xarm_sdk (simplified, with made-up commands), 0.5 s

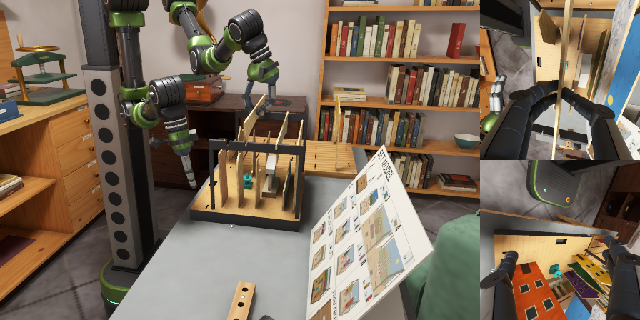R 315 -379 126, -1 56 -83, -35 77 53, 126, tips 0 -75 145, 12 74 146, -12 74 146. L 493 -281 268, -16 1 -99, 99 -2 -17, 0, tips 0 8 144, 12 -7 146, -12 -6 146. Base. Camera 660 -1306 529, -19 91 -38, 98 21 0
right.set_servo_cartesian([314.6, -379.5, 126.0, 147.3, 11.1, -162.7])
right.set_gripper_position(850)
right.move_thumb(0.0, -75.2, 145.2)
right.move_index(11.5, 73.9, 146.4)
right.move_middle(-11.5, 73.8, 146.5)
left.set_servo_cartesian([493.1, -280.5, 267.6, -170.5, -0.5, 88.9])
left.set_gripper_position(0)
left.move_thumb(0.0, 8.1, 143.7)
left.move_index(11.5, -6.5, 145.7)
left.move_middle(-11.5, -6.2, 146.4)
base.move(0.0, 0.0, 0.0)

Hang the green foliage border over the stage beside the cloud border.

right.set_servo_cartesian([314.7, -379.0, 126.1, 147.4, 11.1, -162.7])
right.move_index(11.5, 73.9, 146.5)
right.move_middle(-11.5, 73.6, 146.5)
left.set_servo_cartesian([494.7, -281.5, 233.5, -171.3, -0.3, 89.7])
left.move_thumb(0.0, -14.8, 130.7)
left.move_index(11.5, 13.7, 134.6)
left.move_middle(-11.5, 16.1, 134.0)
base.move(0.0, -0.2, 0.0)
